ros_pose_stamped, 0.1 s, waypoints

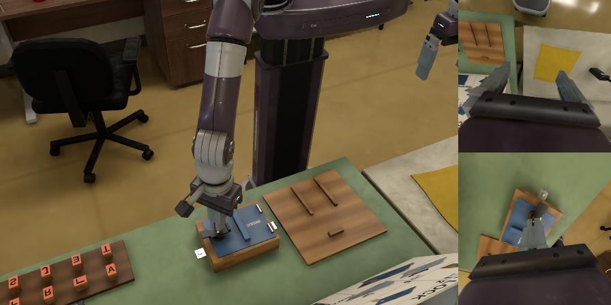R 485 -456 94, 0 0 -100, -73 -69 0, 2. L 411 85 324, 0 0 -100, 0 100 0, 94. Base. Camera 1000 -579 818, -69 20 -70, 30 95 -2
right_pose: {position: {x: 0.4850, y: -0.4563, z: 0.0943}, orientation: {x: 0.918, y: -0.397, z: 0.001, w: 0.001}}
right_gripper: {position: 0.0024}
left_pose: {position: {x: 0.4105, y: 0.0847, z: 0.3241}, orientation: {x: 0.000, y: -1.000, z: -0.001, w: 0.001}}
left_gripper: {position: 0.0940}
base: {forward: 0.0000, left: 0.0000, turn_left: 0.000}

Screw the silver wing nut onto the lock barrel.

right_pose: {position: {x: 0.4852, y: -0.4555, z: 0.0890}, orientation: {x: 0.918, y: -0.397, z: 0.001, w: 0.001}}
right_gripper: {position: 0.0000}
left_pose: {position: {x: 0.4101, y: 0.0855, z: 0.3235}, orientation: {x: 0.000, y: -1.000, z: -0.001, w: 0.000}}
base: {forward: -0.0002, left: 0.0000, turn_left: 0.000}
